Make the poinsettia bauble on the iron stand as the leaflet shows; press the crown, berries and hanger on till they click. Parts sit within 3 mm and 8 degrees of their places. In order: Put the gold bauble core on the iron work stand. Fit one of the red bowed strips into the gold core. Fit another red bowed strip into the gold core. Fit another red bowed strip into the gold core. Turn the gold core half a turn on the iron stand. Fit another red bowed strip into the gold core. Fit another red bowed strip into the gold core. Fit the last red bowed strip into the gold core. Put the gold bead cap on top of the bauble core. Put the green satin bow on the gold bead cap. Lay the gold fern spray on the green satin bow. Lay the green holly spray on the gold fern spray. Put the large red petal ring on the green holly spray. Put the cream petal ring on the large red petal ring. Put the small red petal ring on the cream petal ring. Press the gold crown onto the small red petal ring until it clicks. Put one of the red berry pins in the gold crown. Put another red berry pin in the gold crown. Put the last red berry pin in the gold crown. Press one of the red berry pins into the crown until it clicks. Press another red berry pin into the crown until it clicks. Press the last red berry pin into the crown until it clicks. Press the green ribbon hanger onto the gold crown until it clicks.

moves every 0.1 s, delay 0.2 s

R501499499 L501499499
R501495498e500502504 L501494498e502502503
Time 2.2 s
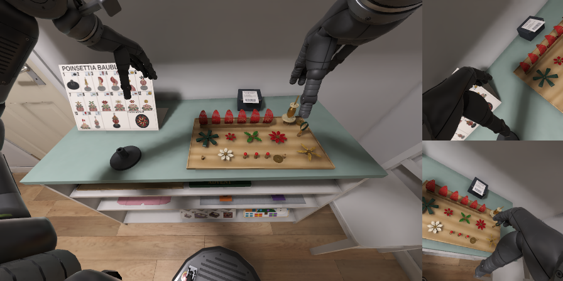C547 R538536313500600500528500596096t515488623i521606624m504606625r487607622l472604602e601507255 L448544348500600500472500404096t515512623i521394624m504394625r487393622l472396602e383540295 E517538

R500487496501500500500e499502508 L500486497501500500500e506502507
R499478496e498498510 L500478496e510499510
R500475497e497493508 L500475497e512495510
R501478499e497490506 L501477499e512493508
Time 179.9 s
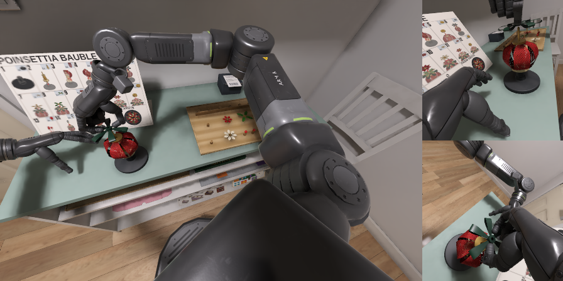C553 R429584320498600499415498447012t518526608i518564610m506544568r490541561l479540555e526538349 L395613314554584499454529416096t515512623i521394624m504394625r487393622l472396602e391587228 E457549

R501514499
R501515499
R500513500
R501509500
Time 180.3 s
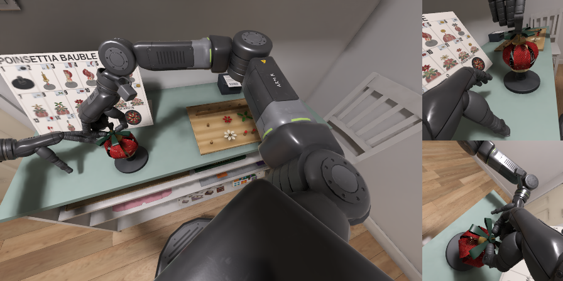C553 R429589320498600499415498447012t518526608i518564610m506544568r490541561l479540555e526541349 L395613314554584499454529416096t515512623i521394624m504394625r487393622l472396602e392587228 E457549

R501504499
hold
R500499499
hold
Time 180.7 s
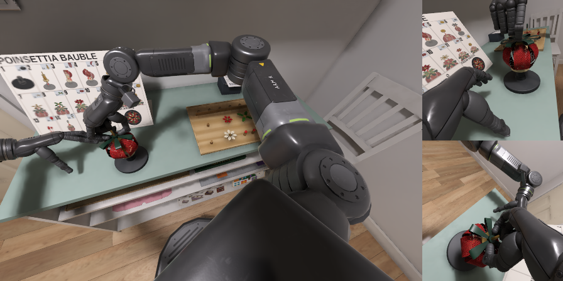C553 R429593320498600499415498447012t518526608i518564610m506544568r490541561l479540555e526543349 L395613314554584499454529416096t515512623i521394624m504394625r487393622l472396602e392587228 E457549

hold
hold
hold
R502499500
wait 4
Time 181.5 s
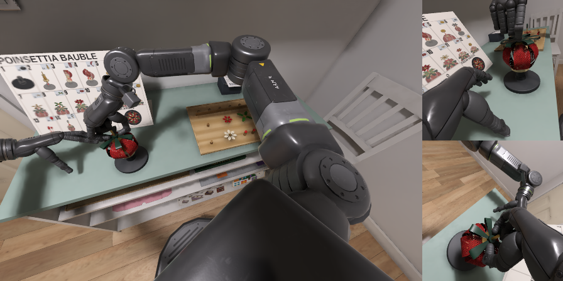C553 R430593320498600499415498447012t518526608i518564610m506544568r490541561l479540555e526543349 L395613314554584499454529416096t515512623i521394624m504394625r487393622l472396602e392587228 E457549

Rt500501498i500498497m500500501r500500501
Rt498495500i499507498m500500504r500500502l500500502
Rt498492499i498513497m500500505
R501499499t498491501i498514499m500500504r500500502
Rt498492500i499508499r500500502l500500502
Rt499495499m500500501
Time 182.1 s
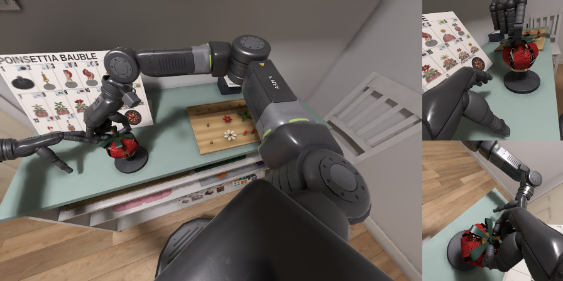C553 R430593320498600499415498447016t517524607i518567608m506543571r490541562l479540556e526543349 L395613314554584499454529416096t515512623i521394624m504394625r487393622l472396602e392587228 E457549

Rt501499499r500500502
Rl500499501
Rr500499501
R501499500
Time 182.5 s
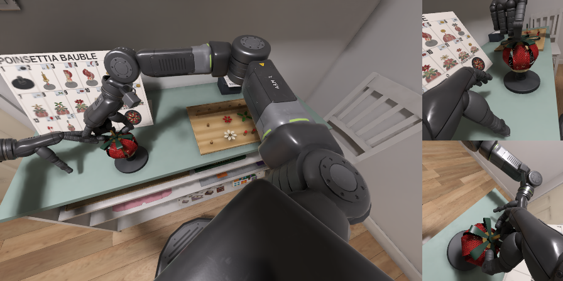C553 R430593320498600499415498447030t515516607i516578607m506543574r490541565l478540559e526543350 L395613314554584499454529416096t515512623i521394624m504394625r487393622l472396602e392587228 E457549

hold
Rl501500500
R501499499
R502499499
hold
R501499500
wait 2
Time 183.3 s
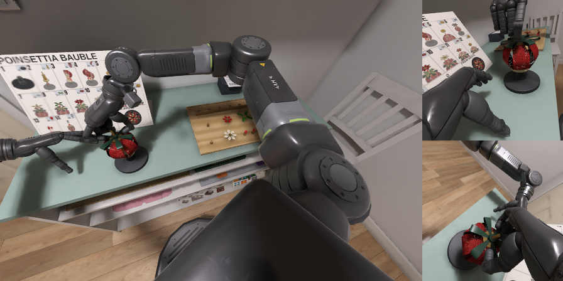C553 R430593320498600499415498447029t516516607i516578607m506543574r490540566l479539559e526543350 L395613314554584499454529416096t515512623i521394624m504394625r487393622l472396602e392587228 E457549

R501496499
R501492499
R501487499
R501483499e498489498
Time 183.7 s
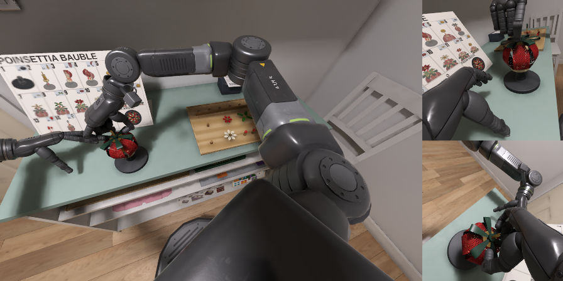C553 R430593321498600499415498447029t516516607i516578607m506543574r490540566l479539559e526543350 L395613314554584499454529416096t515512623i521394624m504394625r487393622l472396602e392587228 E457549

R501479499
R501477499
R501482499
R500488499
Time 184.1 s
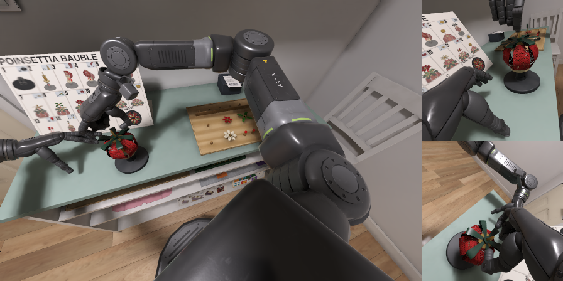C553 R430587321498600499415498447029t516516607i516578607m506543574r490540566l479539559e526540349 L395614314554584499454529416096t515512623i521394624m504394625r487393622l472396602e392587229 E457549

R500494499
hold
R501498500
hold
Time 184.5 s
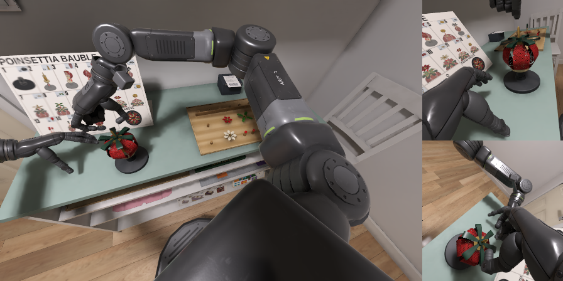C553 R430582321498600499415498447029t516516607i516578607m506543574r490540566l479539559e526538349 L395614314554584499454529416096t515512623i521394624m504394625r487393622l472396602e392587229 E457549

hold
R505498500500502500500
R510497502500505499500
R520496506500508499500
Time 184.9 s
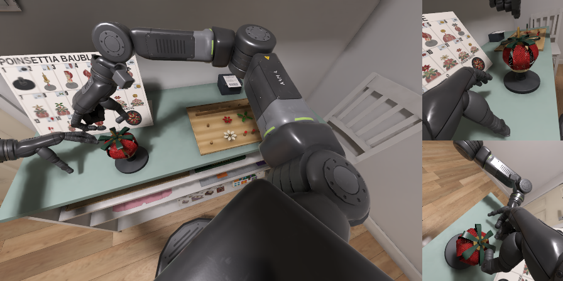C553 R430582321498600499415498448029t516516607i516578607m506543574r490540566l479539559e526538349 L395614314554584499454529416096t515512623i521394624m504394625r487393622l472396602e392587229 E457549

R530496509499512499500
R541498513498515500500e547497502
R549500516498516500500e555499498
R553502518498516499500
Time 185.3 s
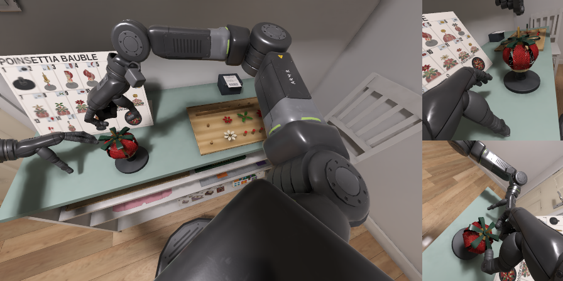C553 R437581323499600498410499457029t516516607i516578607m506543574r490540566l479539559e535537350 L395614314554584499454529416096t515512623i521394624m504394625r487393622l472396602e392587229 E457549

R553503517498516499500
R553507516498516499500
R552506516499515499500
R552507517499514499500
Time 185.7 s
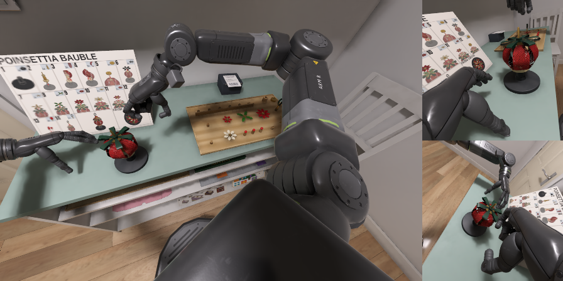C553 R461582331499600495402498482029t516516607i516578607m506543574r490540566l479539559e559538348 L395613314554584499454529416096t515512623i521394624m504394625r487393622l472396602e391587228 E457549

R552507517498514499500
R552508517498514499500
R551508516499514499500
R551509516499513499500
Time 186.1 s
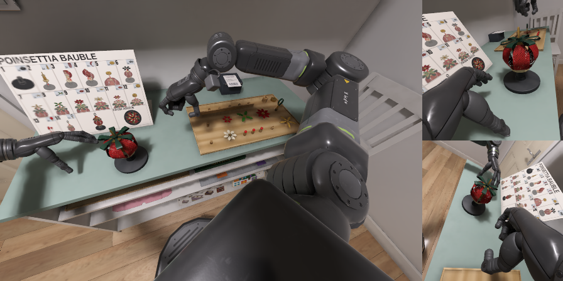C553 R482585338498600493400498504029t516516607i516578607m506543574r490540566l479539559e582545339 L395613314554584499454529416096t515512623i521394624m504394625r487393622l472396602e391587229 E457549

R551509516498513500500
R552510517498514500500e535519459
R551510516499514500500e530520459
R551510516499513499500e525520460
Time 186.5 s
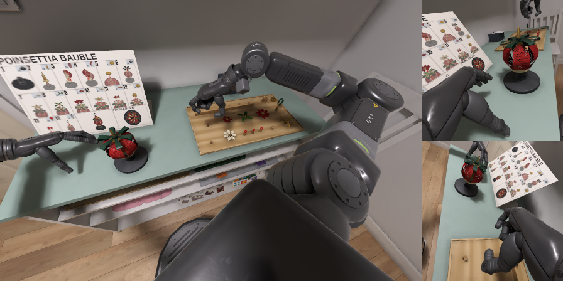C553 R504589345496600491403498523029t516516607i516578607m506543574r490540566l479539559e601553324 L395613314554584499454529416096t515512623i521394624m504394625r487393622l472396602e391586229 E457549

R551510516499513499500e521519461
R551510517499513500500
R551511516498513500500
R551512516498514500500
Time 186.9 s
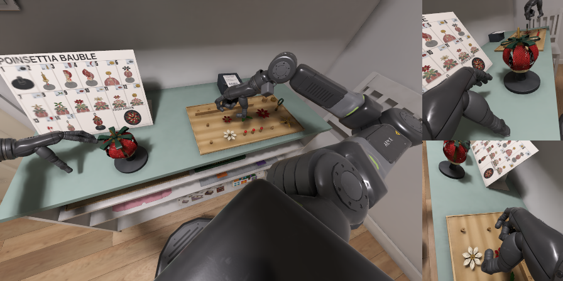C553 R525594353494599490409499542029t516516607i516578607m506543574r490540566l479539559e612561308 L395613315553584499453529416096t515512623i521394624m504394625r487393622l472396602e391587229 E457549

R551511516499514500500e510510468
R551511516499514501500e507510472
R551511516499514501500e505508476
R550511517499514500500e503506482
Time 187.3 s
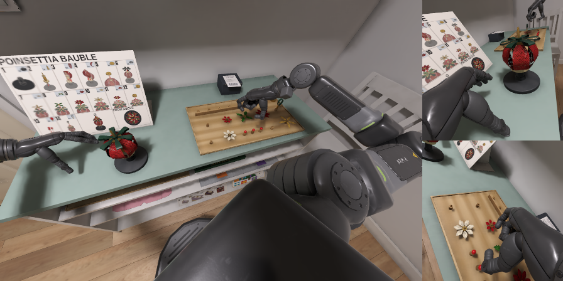C553 R543599359491599490418499557029t516516607i516578607m506543574r490540566l479539559e617566293 L395613315554584499453529416096t515512623i521394624m504394625r487393622l472396602e391587229 E457549

R551512517499514500500e502505485
R551513516499514501500e501506488
R550512516499514501500
R550512516500515500500
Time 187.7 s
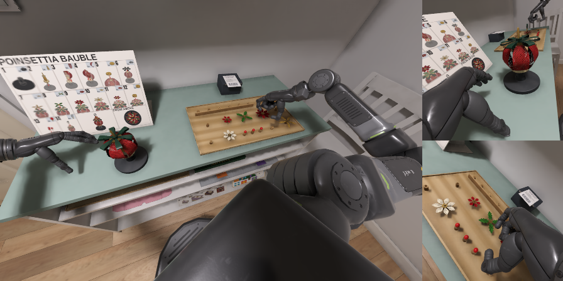C553 R567605367487599490432499574029t516516607i516578607m506543574r490540566l479539559e618569285 L394613315553585499453529416096t515512623i521394624m504394625r487393622l472396602e391586229 E457549

R550512516500516500500
R551514516499517501500e499505499
R549513516499517501500
R541512513499516501500
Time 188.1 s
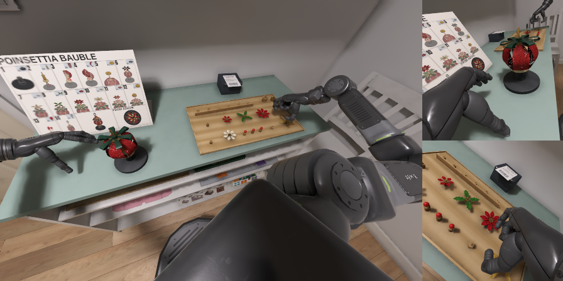C553 R589610374483598492450499587029t516516607i516578607m506543574r490540566l479539559e619570282 L395613314553584499454529416096t515512623i521394624m504394625r487393622l472396602e391587229 E457549

R530511509500514501500
R517511505500509500500
R507510502
R500506500
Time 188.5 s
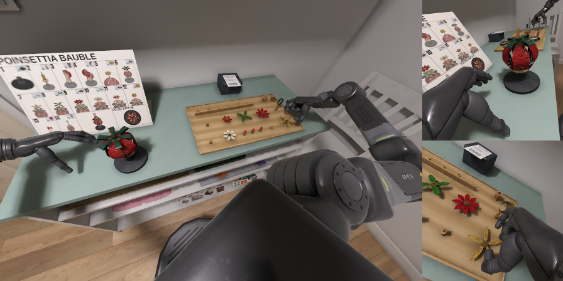C553 R604616379479598494470499595029t516516607i516578607m506543574r490540566l479539559e618571282 L395613314553585499453529416096t515512623i521394624m504394625r487393622l472396602e391586229 E457549

hold
R499499499
hold
hold
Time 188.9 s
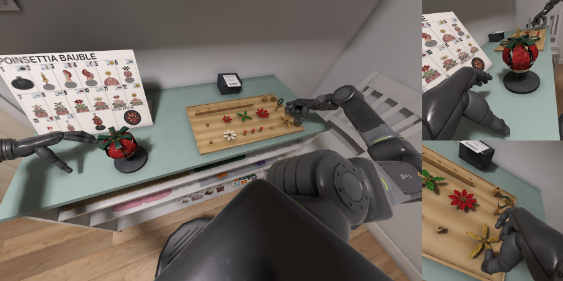C553 R605618379480598494471500596029t516516607i516578607m506543574r490540566l479539559e618572282 L394613314553585499454529416096t515512623i521394624m504394625r487393622l472396602e391586229 E457549

hold
R498499500
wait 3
R499502498
R499505497
R499508497501501501500
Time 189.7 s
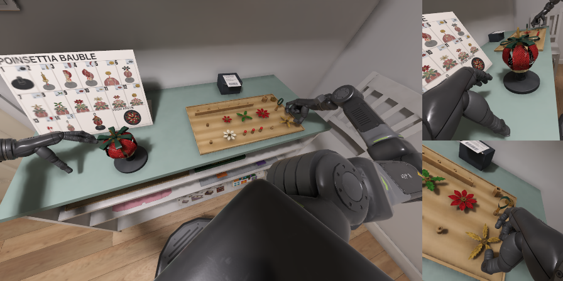C553 R605618379480598494471500596029t516516607i516578607m506543574r490540566l479539559e618572283 L395613314553585499454529416096t515512623i521394624m504394625r487393622l472396602e391586229 E457549

R499509498
R499509498500500500500
R499506499
R499503499
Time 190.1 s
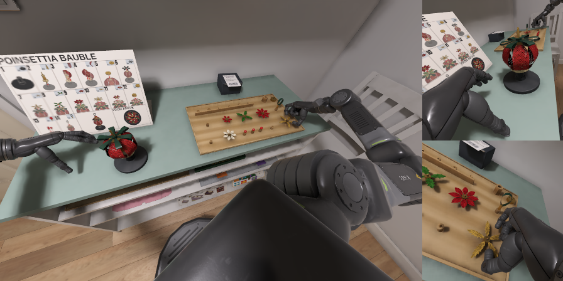C553 R605622379479598495472499596029t516516607i516578607m506543574r490540566l479539559e618573281 L395613314553585499453529416096t515512623i521394624m504394625r487393622l472396602e391586229 E457549

hold
hold
hold
Rt500505500i500495501
